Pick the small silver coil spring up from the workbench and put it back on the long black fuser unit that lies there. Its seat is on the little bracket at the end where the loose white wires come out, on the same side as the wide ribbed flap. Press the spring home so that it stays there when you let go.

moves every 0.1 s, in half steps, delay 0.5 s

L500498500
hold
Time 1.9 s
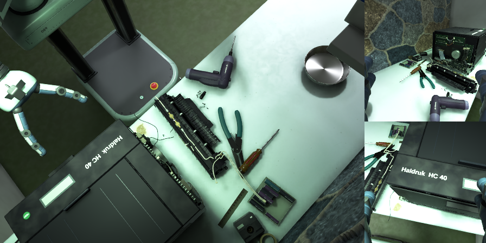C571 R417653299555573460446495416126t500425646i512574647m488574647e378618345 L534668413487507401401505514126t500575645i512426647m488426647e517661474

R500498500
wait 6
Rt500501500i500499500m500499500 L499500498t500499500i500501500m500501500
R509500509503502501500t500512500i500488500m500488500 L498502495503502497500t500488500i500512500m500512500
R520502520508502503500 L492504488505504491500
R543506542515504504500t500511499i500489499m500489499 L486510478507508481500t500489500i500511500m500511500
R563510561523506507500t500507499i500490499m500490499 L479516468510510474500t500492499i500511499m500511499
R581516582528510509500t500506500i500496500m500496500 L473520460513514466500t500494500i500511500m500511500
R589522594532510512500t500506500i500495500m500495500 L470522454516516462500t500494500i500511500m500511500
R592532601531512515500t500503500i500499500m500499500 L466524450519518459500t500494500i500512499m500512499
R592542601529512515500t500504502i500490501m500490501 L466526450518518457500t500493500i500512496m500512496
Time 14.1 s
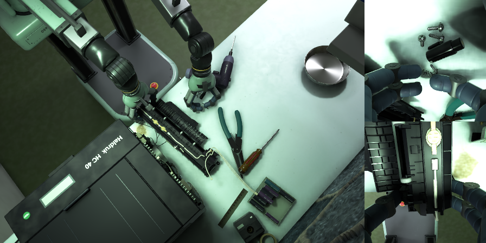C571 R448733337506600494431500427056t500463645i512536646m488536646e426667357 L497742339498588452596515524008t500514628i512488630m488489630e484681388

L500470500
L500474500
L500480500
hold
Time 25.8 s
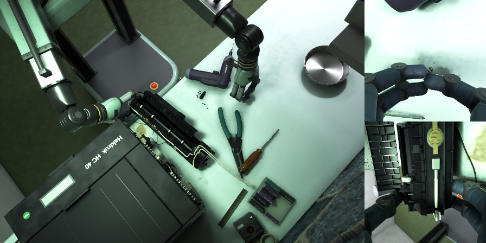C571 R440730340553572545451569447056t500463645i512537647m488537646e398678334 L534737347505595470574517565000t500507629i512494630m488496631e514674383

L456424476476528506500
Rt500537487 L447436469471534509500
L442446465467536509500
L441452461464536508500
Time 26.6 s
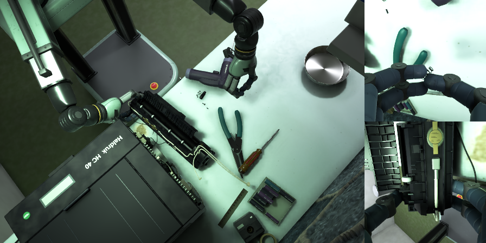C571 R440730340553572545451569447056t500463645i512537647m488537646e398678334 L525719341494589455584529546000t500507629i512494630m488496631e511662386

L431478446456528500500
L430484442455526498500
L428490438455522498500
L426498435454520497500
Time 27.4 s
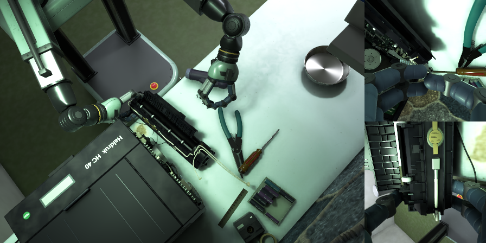C571 R440730340553572545451569447056t500463645i512537647m488537646e398678334 L505709326473564428591541502000t500507629i512494630m488496631e505666388

L460510461476504496500
L477504479486502498500
L489500490
hold
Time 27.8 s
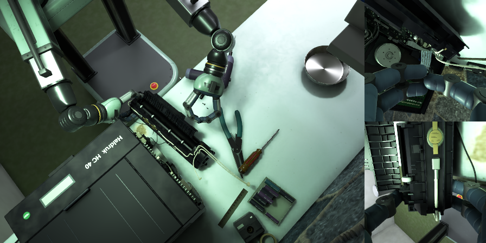C571 R440730340553572545451569447056t500463645i512537647m488537646e398678334 L491710313467543416592535482000t500507629i512494630m488496630e496678383

hold
hold
hold
L508504494
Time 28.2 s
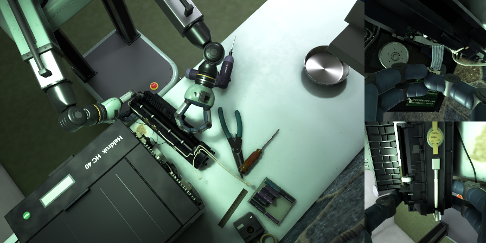C571 R440730340553572545451569447056t500463645i512537647m488537646e398678334 L486711308466535413592531477000t500508629i512494631m488496630e492683380

L516508486
L527516477
L535520471
L535520471
L530516475
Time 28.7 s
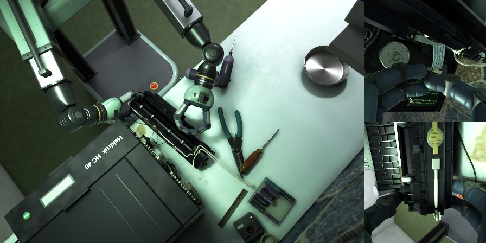C571 R440730340553572545451569447056t500463645i512537647m488537646e398678334 L486711307466534412592531476000t500508629i512494631m488496630e492684380

L519510483
hold
hold
hold
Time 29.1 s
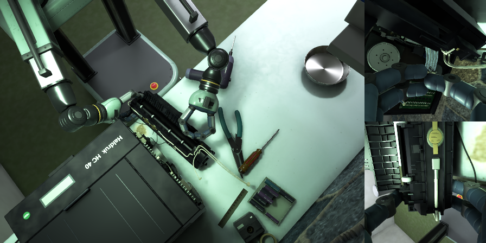C571 R440730340553572545451569447056t500463645i512537647m488537646e398678334 L490714303466534412592531476000t500508629i512494631m488496630e496686377

hold
L502506499
L503514497
L503522492
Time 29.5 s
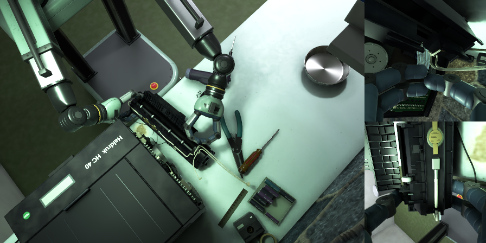C571 R440730340553572545451569447056t500463645i512537647m488537646e398678334 L493716301466534412592531476000t500508629i512494631m488496630e499688373

L502524490
L500520489
L498516490
L497510493
Lt500498499
Li500502499
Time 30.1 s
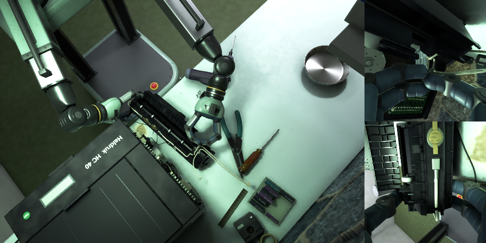C571 R440730340553572545451569447056t500463645i512537647m488537646e398678334 L494718300466534412592531476000t500508629i512494631m488496630e500690373

hold
hold
hold
hold
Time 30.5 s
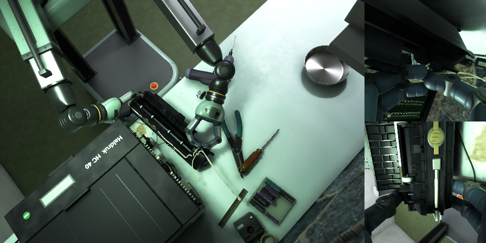C571 R440730340553572545451569447056t500463645i512537647m488537646e398678334 L494721298466534412592531476000t500507629i512494631m488496630e500692371

L499496498
L498494496
hold
R500496500499498498500
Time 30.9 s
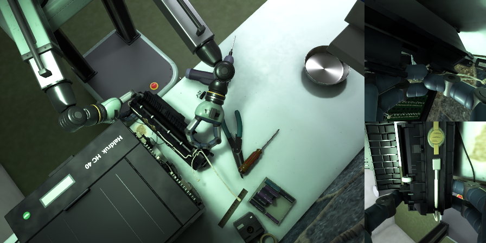C571 R440730340553572544450569447056t500463645i512537647m488537646e398678334 L493721298466534412592531476000t500507629i512494631m488496630e500693371

L499498498
R500496500499496498500
R500496500499494498500
hold
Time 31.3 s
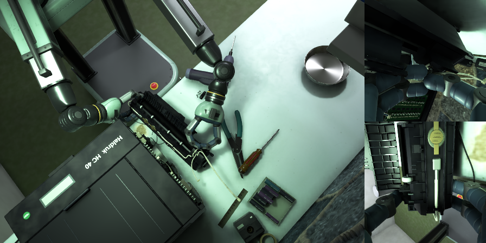C571 R440730340553572544450569447056t500463645i512537647m488537646e398678334 L493721298466534412592531476000t500507629i512494631m488496630e500692371

R501496502499492498500
hold
hold
hold
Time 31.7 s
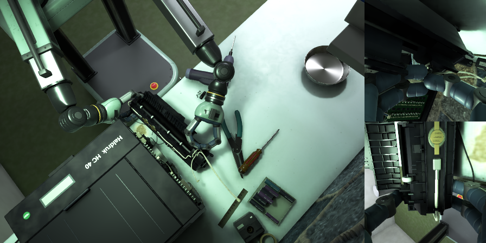C571 R440730339553572545451569447056t500463645i512537647m488536646e398678334 L493721298466534412592531476000t500507629i512494631m488496630e500692370

hold
hold
R500496500497494499500
hold
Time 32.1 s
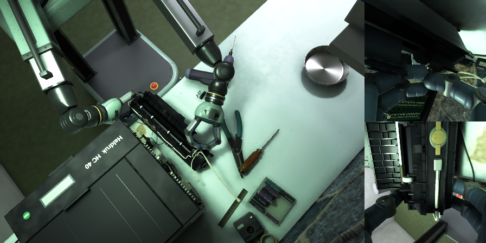C571 R440730340552572546452569446056t500463645i512537646m488537646e398678333 L493721298466534412592531476000t500507629i512494631m488496630e500692370

L499498498
R501494502498494496500 L497498497
R501494502498492496500 L496500495
L495500494i500503499
R500496500 L495500494t500497498m500502499
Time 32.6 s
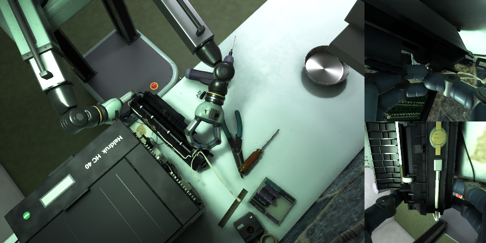C571 R440730340552572547452569446056t500463645i512537646m488537646e399678333 L493721298466534412592531476000t500507629i512494631m488496630e500692370

L495500494i500503498
hold
hold
hold
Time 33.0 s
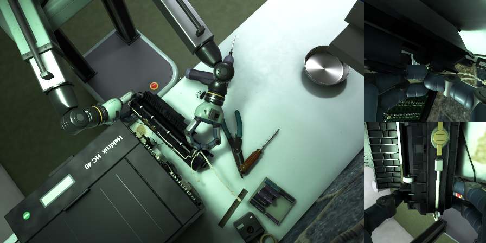C571 R440730340551572548453570445056t500464645i512538646m488537647e399678332 L493721297466534412592531476000t500507629i512494631m488496630e500692370

Li500503499
hold
hold
hold
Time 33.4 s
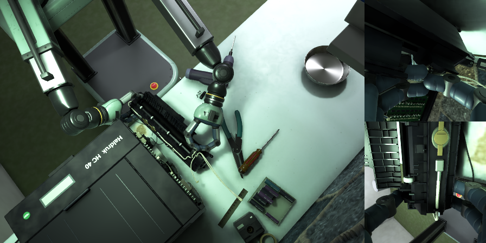C571 R440730339551572548453570446056t500464645i512538646m488537647e399679332 L493721296466534412592531476000t500507629i512494630m488497630e499693369

hold
hold
R501494502497492497500 L497498499
L497498497
L495500494
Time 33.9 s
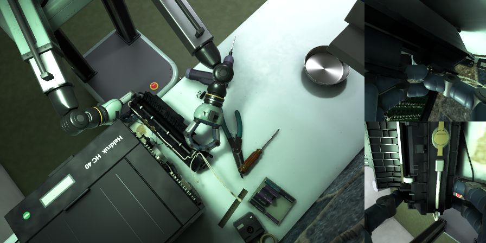C571 R440730339551572548453570446056t500464645i512538646m488537647e399679332 L493721296466534412592531476000t500507629i512494630m488497630e499693369

L495500494
R501496502
R501496502497494499500
hold
Rt500534486i500470492m500472491 Lt500498499m500501500
Lt500499499i500502499m500499500
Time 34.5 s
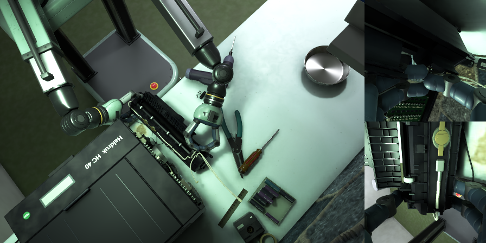C571 R440730339550572548454570445056t500464645i512538646m488537647e399678332 L492721296466534412592531476000t500507629i512494630m488497630e499693369

hold
hold
hold
hold
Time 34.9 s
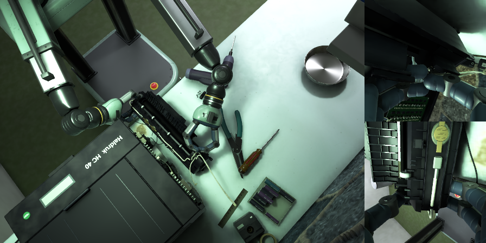C571 R441730340550572549456569443048t500468644i512534645m488531646e400678332 L492721295466534412592531476000t500507629i512494630m488497630e499693368

hold
hold
hold
hold
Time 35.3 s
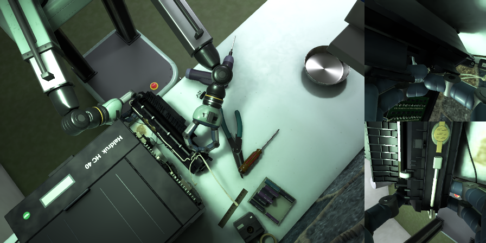C571 R440730340550572549456569443048t500468644i512534645m488531646e400678332 L492721295466534412592531476000t500508629i512494630m488496630e499693368

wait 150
L498494501
L499490503
L499484507
R500496500500498500500 L500482509
L502482510
R500498500502496499500 L502484510
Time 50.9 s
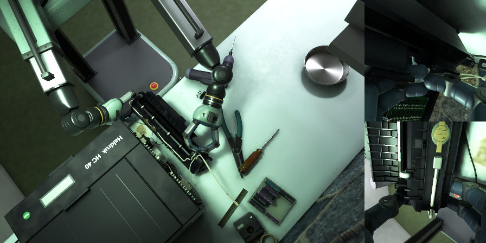C571 R440730340550572549456569443048t500468644i512534645m488531646e400678332 L492721295466534412592531476000t500508629i512494630m488496630e499693368

Rt500535485m500474492 L503488507
R500498500502496499500
hold
hold
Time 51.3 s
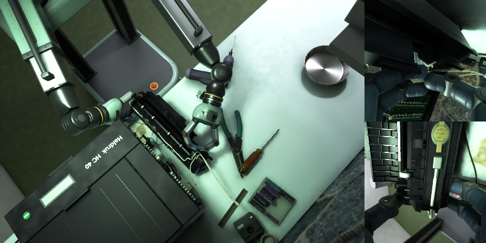C571 R440730340549572549456569442048t500468644i512534646m488531646e400678332 L492719296466534412592531476000t500508629i512494630m488496630e498691369

hold
hold
hold
hold
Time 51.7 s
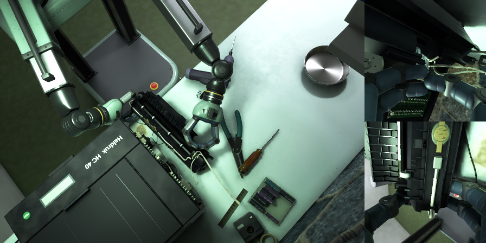C571 R440730340549572550457569442048t500468644i512534646m488531646e400678331 L492718297466534412592531476000t500508629i512494630m488496630e498690370

R500496500
hold
hold
hold
